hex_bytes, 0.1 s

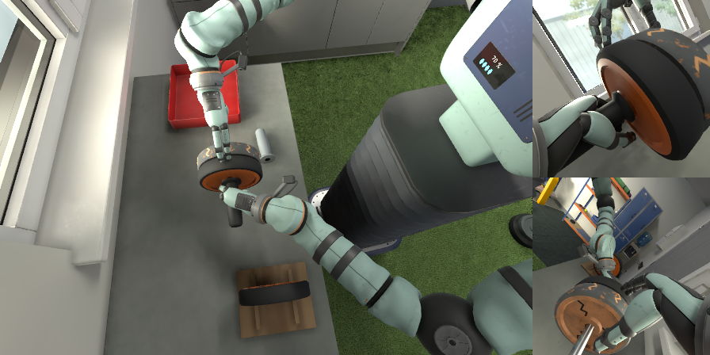R -96 476 286, 3 97 -23, 15 -23 -96, 81, tips 12 -8 104, 18 87 105, 3 88 105. L -101 590 202, -40 84 38, 89 45 -6, 0, tips 16 -29 105, 17 -35 76, 4 -26 65. Base. Camera 1521, -1 92 38, 100 1 0

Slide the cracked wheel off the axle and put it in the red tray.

7F87E28047A57FF8030008008008008008008008008008007FC7F37F47E47BA81AFED800800800800800800800800800800800800
